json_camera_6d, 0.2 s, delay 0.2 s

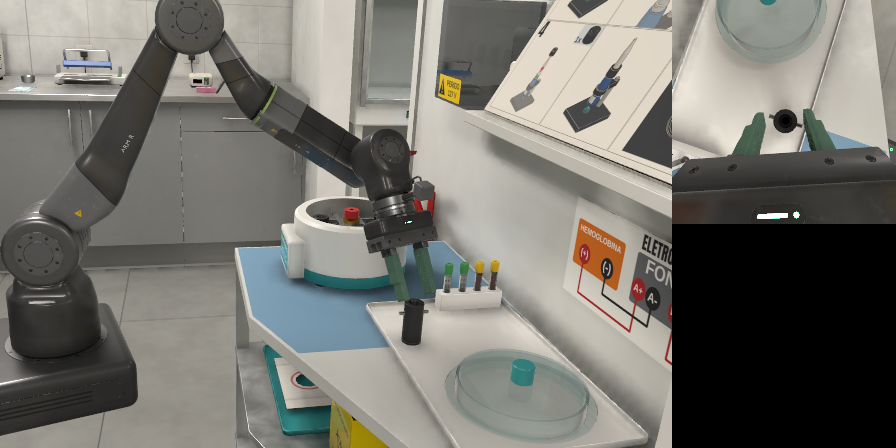R 127 105 1065, 24 97 -10, -81 14 -57, 46. Base. Camera 532, 5 -95 -32
{"arm": {"position": [0.127, 0.105, 1.065], "rotation": [0.537, -0.214, -0.816, -0.809, 0.145, -0.570], "gripper": 0.046}, "base": [0.000, 0.000, 0.000]}

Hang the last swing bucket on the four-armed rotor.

{"arm": {"position": [0.126, 0.119, 1.070], "rotation": [0.539, -0.215, -0.814, -0.807, 0.146, -0.573], "gripper": 0.046}, "base": [0.000, 0.000, 0.000]}
